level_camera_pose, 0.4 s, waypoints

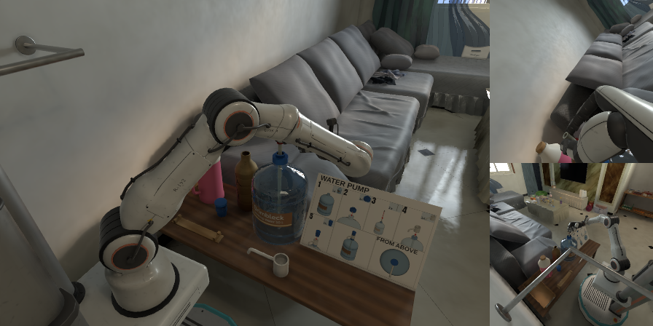R 108 491 919, -90 22 38, 39 2 92, 0, tips 22 51 176, 23 78 178, 9 64 89, -14 61 79, -31 59 72. Camera 1415, -2 54 84, 100 5 0
R527623480410522538539502592000t500500500i500500500m500500500r500500500l500500500

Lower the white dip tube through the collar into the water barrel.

R527635480410523538540502592000t505534486i507466484m500500501l501500500
